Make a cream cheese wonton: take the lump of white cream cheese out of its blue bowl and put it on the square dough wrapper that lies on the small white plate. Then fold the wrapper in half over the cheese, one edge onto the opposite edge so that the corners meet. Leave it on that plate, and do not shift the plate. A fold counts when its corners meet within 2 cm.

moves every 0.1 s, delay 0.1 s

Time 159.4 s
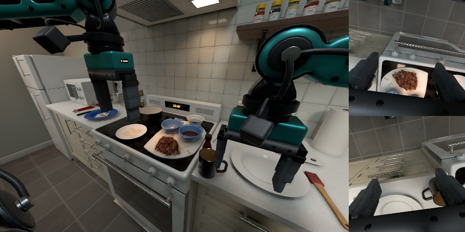C523 R539554295500600500414500551094e600509254 L469530317500600500414500551094e403491288

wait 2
L502500500499499497500
L506500500497497493500
L509499500495495490500
L513498499493493486500e493509501
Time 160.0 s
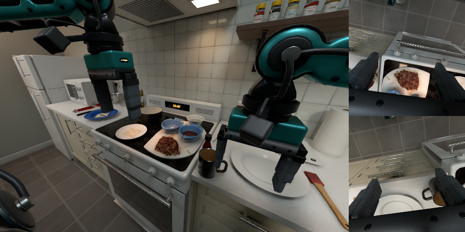C523 R539554295500600500414500551094e600509254 L470530317505600498413505549094e402493288

L517495500491492481500e490513501
L519491501488490477500e489518503
L522486503485487474500e488523505
L524479507482485471500e488526507
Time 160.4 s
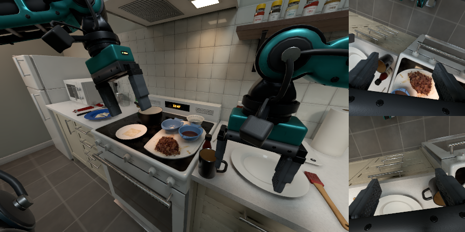C523 R539554295500600500414500551094e600509254 L477528317533594487413535535094e398499289

L523472511479484468500e488530508
L520465516475483466500e488534509
L516458524470483464500e491537511
L509452534466483462500e493540512
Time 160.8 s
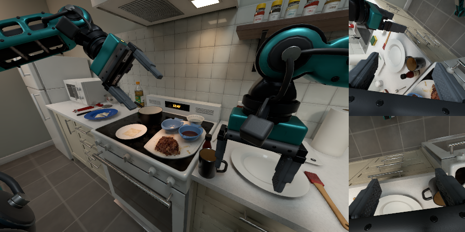C523 R539554295500600500414500551094e600509254 L487516322576561475437578497094e393512293

L500451544461483462500e496543513
L491453555456485461500e500545515
L483461568451487461500
L477475580447490462500
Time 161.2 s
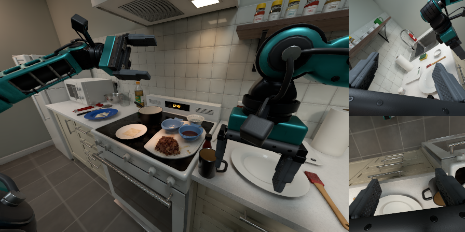C523 R539554295500600500414500551094e600509254 L487494341598493482494579438094e392529298

L476493590443494462500e517546522
L480513595441498463500e523544522
L489534598438502465500e529542523
L501549595438504467500e534536524
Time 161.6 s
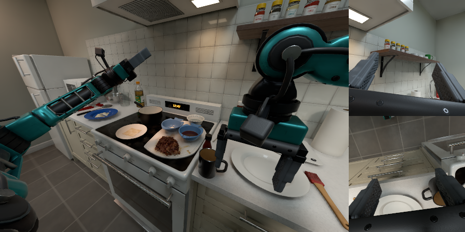C523 R539554295500600500414500551094e600509254 L477490378578441522526498403094e399549307

L517557585440506471500e539528525
L537564570441510474500e543521525
L558568553442513477500
L577568534443515482500
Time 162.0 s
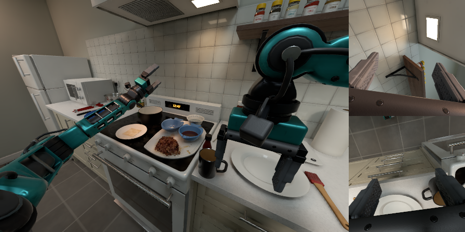C523 R539554295500600500414500551094e600509254 L484515416557453567496416446094e415561318

L587563514445516487500
L580559500447514491500e546492519
L553557497449507495500e535486514
L523554499451498499500e523481510
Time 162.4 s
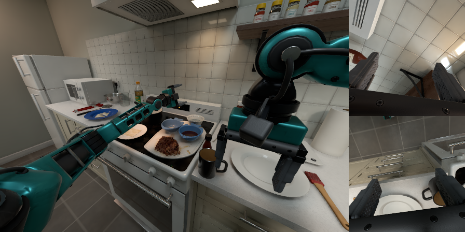C523 R539554295500600500414500551094e599509254 L519543424568501573471408528094e436561328

L501548500455491501500e516478509
L491541498458486502500e514478507
L484534496462483503500e512476506
L479527493465480504500e511477504
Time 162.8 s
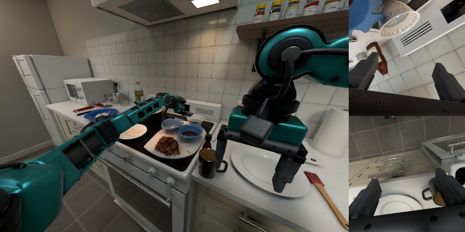C523 R539554295500600500414500551094e600509254 L523565424561549562463447577094e445552332

L474519492469478504500e510477504
L473512491473478504500e509478503
L472507491476477504500e510481502
L473503490479477505500e509483502
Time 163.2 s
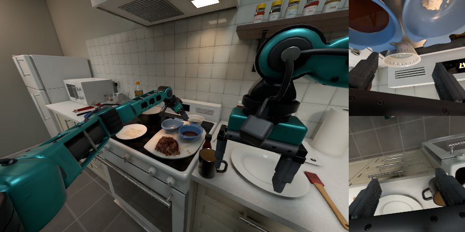C523 R539554295500600500414500551094e600509254 L513574420541578548440483578094e449542334

Re500500500 L474499490483479505500e507483500
L476496490486480504500e505486500
L478494491488482504500e505486499
L481494491490485503500
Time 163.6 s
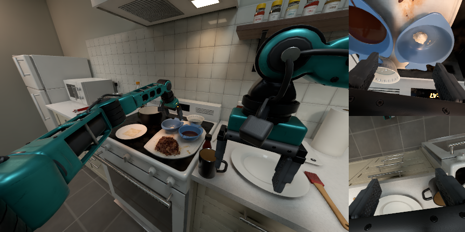C523 R539554295500600500414500551094e600509254 L501574416521591535417498556094e452535334

L485494493492487503500
L488495495494490503500
L492496496496493502500
L495498497
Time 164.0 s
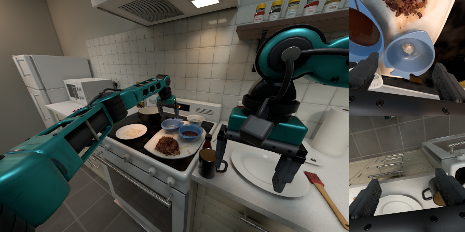C523 R539554295500600500414500551094e600509254 L494571412511596526408500539094e454531334

hold
L500500500500499500500
hold
hold
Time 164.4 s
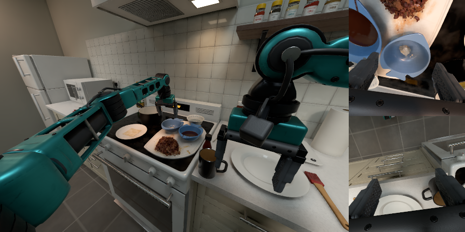C523 R539554295500600500414500551094e600509254 L493571412510596525406500535094e453531334

L503506508503501499460
L506513516507501497460
L508518520509501496460
L508519522510500495460
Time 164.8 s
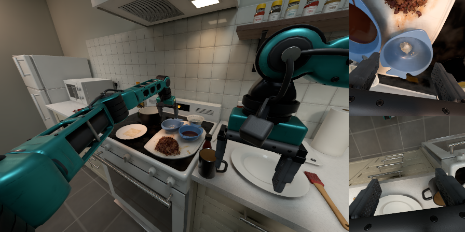C523 R539554295500600500414500551094e600509254 L494573415512595530407500536086e454533334

L509519523510500495468
L508520522510501496500
L507522516508501497500
L504523511505500498500
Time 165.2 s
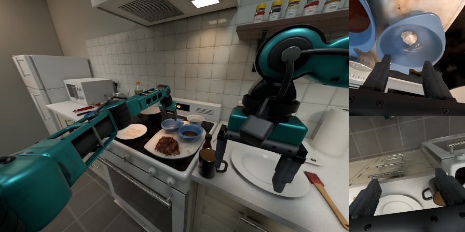C523 R539554295500600500414500551094e600509254 L498582425518589543407501537050e457539335

L502523506
L502522503
L501521502
L500519501
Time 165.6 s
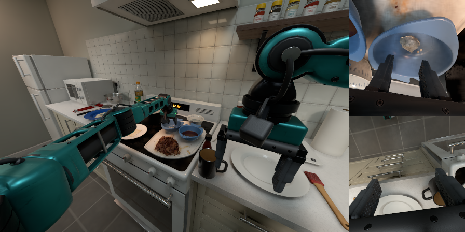C523 R539554295500600500414500551094e600509254 L499592428519586547407501537045e460544334

L500516500
L500512500
L500506500
hold
